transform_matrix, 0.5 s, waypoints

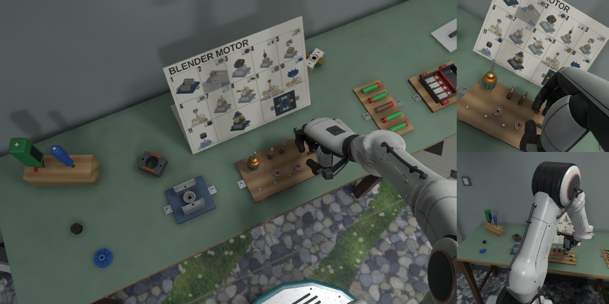R 563 -206 893, 1 17 -99, 100 -8 0, 10, tips 25 44 155, 25 89 156, 9 62 105, -14 57 94, -31 55 85. Base. Camera 299 199 1928, 34 -20 -92, -49 -87 0
matrix: 0.084 0.996 0.011 0.563 0.982 -0.085 0.171 -0.206 0.171 -0.003 -0.985 0.893; gripper: 0.010; thumb: 0.025 0.044 0.155; index: 0.025 0.089 0.156; middle: 0.009 0.062 0.105; ring: -0.014 0.057 0.094; little: -0.031 0.055 0.085
base: 0.000 0.000 0.000

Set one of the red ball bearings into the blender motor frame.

matrix: 0.074 0.997 0.008 0.571 0.981 -0.074 0.178 -0.203 0.178 -0.006 -0.984 0.812; thumb: 0.025 0.044 0.154; little: -0.030 0.055 0.085
